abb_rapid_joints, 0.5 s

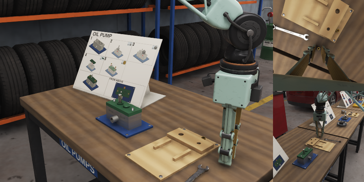R joints -3 67 59 0 55 -151, 1051 57 32, 0 0 -100, 44 90 0, 27. Torso joints 163. Base. Camera 873 -644 467, -10 93 -34, 99 11 -1
MoveAbsJ [-3.2,66.7,58.8,0.0,54.6,-150.8], vmax, fine, tool0;
g_MoveTo 27.5;
Set_torso [162.9];
Set_base [0.0,0.0,0.0];

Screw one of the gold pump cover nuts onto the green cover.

MoveAbsJ [-3.2,67.0,58.8,0.0,54.2,-150.8], vmax, fine, tool0;
